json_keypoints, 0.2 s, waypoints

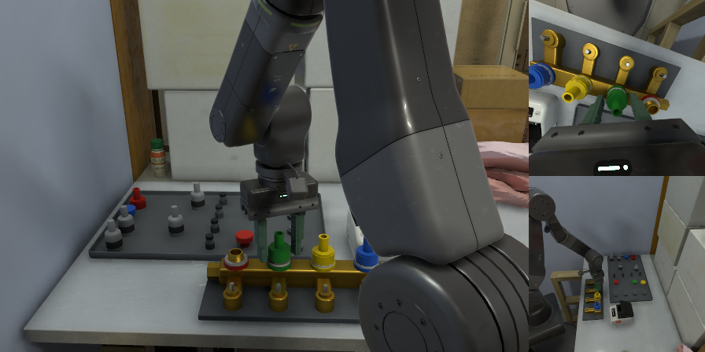R 421 17 823, -1 0 -100, 0 100 0, 47. Base. Camera -186 249 1228, 87 -30 -39, -33 -94 -1
{"arm": {"points": [422.1, 17.6, 943.3, 421.4, -15.9, 823.3, 421.1, 50.7, 823.3]}, "base": [0.0, 0.0, 0.000]}

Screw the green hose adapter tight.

{"arm": {"points": [422.4, 17.3, 943.7, 421.6, 3.9, 823.7, 421.5, 30.5, 823.7]}, "base": [0.4, 0.2, 0.000]}
